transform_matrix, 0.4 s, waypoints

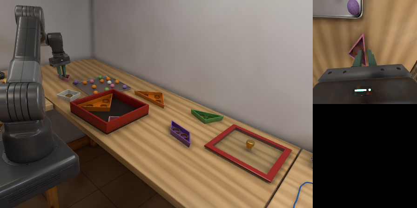R 466 613 30, 8 1 -100, -99 -12 -8, 17. Base. Camera -121 -704 538, 67 59 -44, 69 -72 9
matrix: 0.115 -0.990 0.083 0.466 -0.993 -0.115 0.006 0.613 0.003 -0.083 -0.997 0.030; gripper: 0.017
base: 0.000 0.000 0.000

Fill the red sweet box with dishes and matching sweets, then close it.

matrix: 0.115 -0.990 0.085 0.466 -0.993 -0.115 0.014 0.613 -0.004 -0.087 -0.996 0.028; gripper: 0.000
